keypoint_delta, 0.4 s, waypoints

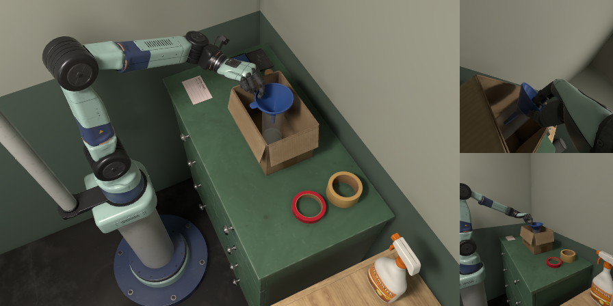R 37 913 819, 47 78 -40, 74 -60 -31, 0, tips 17 37 125, 24 53 126, 7 51 125, -10 43 56, -22 42 51. Camera 2014, -5 83 55, 100 6 0

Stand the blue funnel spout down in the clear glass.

R490481509485511506513488494t500492500i501509500m501511500r500499503l500499501
